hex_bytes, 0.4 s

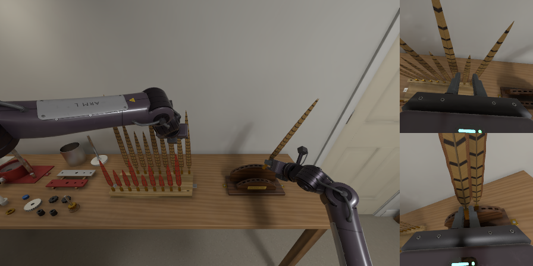R 318 473 505, -18 48 86, 94 35 0, 11. L -100 348 533, 0 71 71, 100 0 0, 28. Base. Head 0 31. Camera 650, 0 53 85, 100 0 0

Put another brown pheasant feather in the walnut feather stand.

8D8A9F8B08617F989EEEC805810800800800800BEE800800800800800
